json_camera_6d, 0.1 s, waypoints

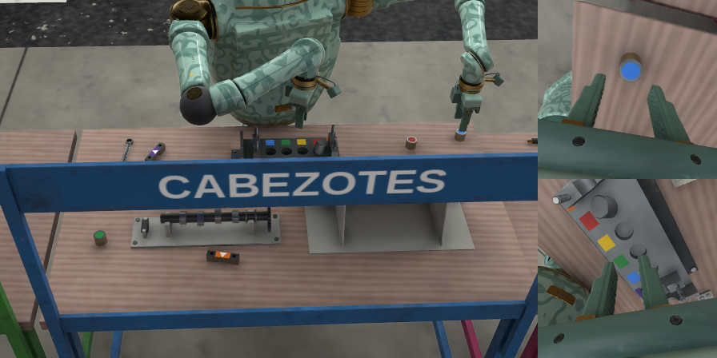R 85 -156 1824, -4 70 72, -31 67 -67, 25. L 558 -169 2016, -1 71 70, 3 70 -71, 48. Base. Camera 1359, 1 -71 -70
{"right": {"position": [0.085, -0.156, 1.824], "rotation": [0.949, 0.250, -0.195, -0.315, 0.672, -0.670], "gripper": 0.025}, "left": {"position": [0.558, -0.169, 2.016], "rotation": [0.999, -0.010, 0.032, 0.030, 0.702, -0.711], "gripper": 0.048}, "base": [0.000, 0.000, 0.000]}

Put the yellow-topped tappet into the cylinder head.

{"right": {"position": [0.085, -0.157, 1.823], "rotation": [0.949, 0.249, -0.195, -0.314, 0.677, -0.666], "gripper": 0.025}, "left": {"position": [0.558, -0.168, 2.015], "rotation": [0.999, -0.010, 0.032, 0.030, 0.702, -0.711], "gripper": 0.048}, "base": [0.000, 0.000, 0.000]}
